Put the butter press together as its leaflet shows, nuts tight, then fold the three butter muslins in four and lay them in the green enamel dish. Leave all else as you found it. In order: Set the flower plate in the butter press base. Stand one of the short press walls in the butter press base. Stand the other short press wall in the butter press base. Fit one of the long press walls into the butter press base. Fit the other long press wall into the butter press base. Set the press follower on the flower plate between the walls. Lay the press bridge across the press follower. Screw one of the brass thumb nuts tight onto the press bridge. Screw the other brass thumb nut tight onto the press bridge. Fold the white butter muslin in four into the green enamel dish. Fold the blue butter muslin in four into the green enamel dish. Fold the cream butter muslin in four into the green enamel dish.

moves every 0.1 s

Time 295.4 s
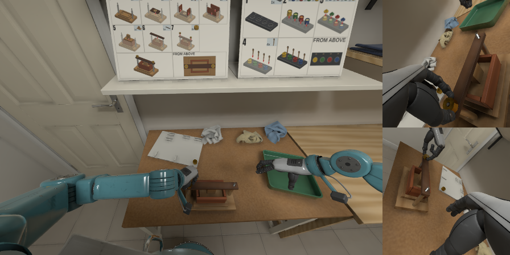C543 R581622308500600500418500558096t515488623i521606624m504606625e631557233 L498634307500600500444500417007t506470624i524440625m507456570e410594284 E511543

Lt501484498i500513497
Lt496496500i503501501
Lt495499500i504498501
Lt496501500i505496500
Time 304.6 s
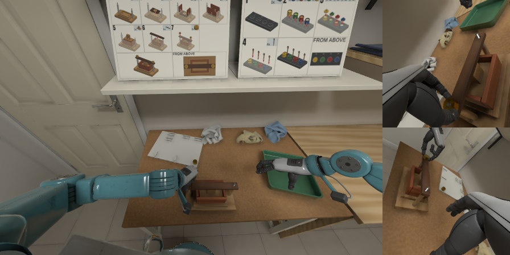C543 R581622308500600500418500558096t515488623i521606624m504606625e631557233 L498634307500600500444500417011t513472624i516436625m507456570e410594284 E511543

Lt497487497
Lt497485497i504513496
Lt498484497i504514496
Lt498484498
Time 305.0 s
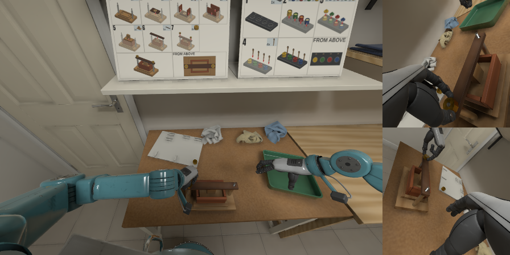C543 R581622308500600500418500558096t515488623i521606624m504606625e631557233 L498634307500600500444500417008t506471624i523438625m507456570e410594284 E511543

Lt500483498i502514497
Li500514497
Lt497496500i504502500
Lt496499500i504498500
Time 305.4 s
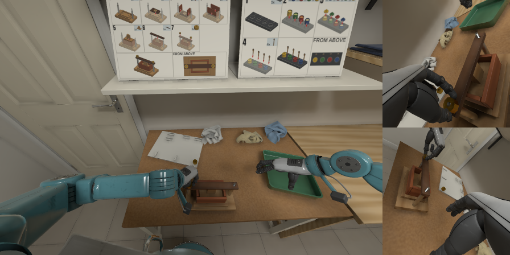C543 R581622308500600500418500558096t515488623i521606624m504606625e631557233 L498634307500600500444500417004t500468625i528442625m507456570e410594284 E511543

Lt496500500i505496500
Lt500502500i502495500
Lt506506500i495493500
Lt513508500i488492500
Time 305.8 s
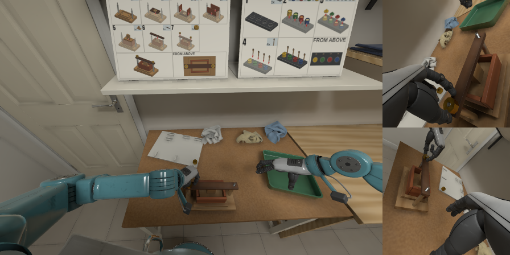C543 R581622308500600500418500558096t515488623i521606624m504606625e631557233 L498634307500600500444500417011t501472625i528435625m507456570e410594284 E511543

Lt515507500i485494500
Lt511502499i489499499
Lt506494499i495507499
Lt503487498i500513498
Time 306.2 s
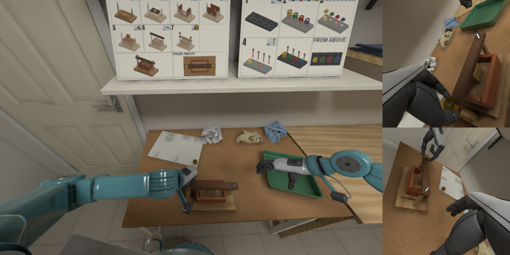C543 R581622308500600500418500558096t515488623i521606624m504606625e631557233 L498634307500600500444500417013t514473624i515435625m507456570e410594284 E511543

Lt502486497i502514497
Lt498487497i502513497
Li503513497
Lt497487497i504513496
